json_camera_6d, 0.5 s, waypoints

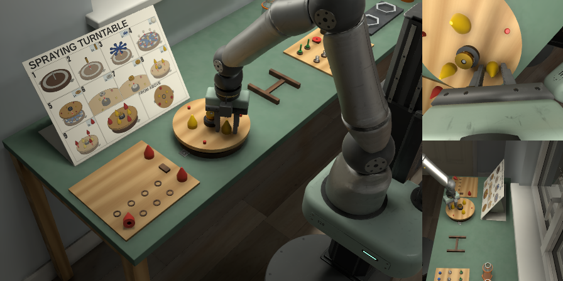R 42 -35 1362, 0 72 69, 99 11 -11, 38. Camera 978, 1 -72 -69
{"arm": {"position": [0.042, -0.035, 1.362], "rotation": [0.151, -0.684, 0.714, 0.989, 0.108, -0.106], "gripper": 0.038}}

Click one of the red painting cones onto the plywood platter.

{"arm": {"position": [-0.010, -0.034, 1.284], "rotation": [0.069, -0.690, 0.721, 0.998, 0.054, -0.044], "gripper": 0.044}}
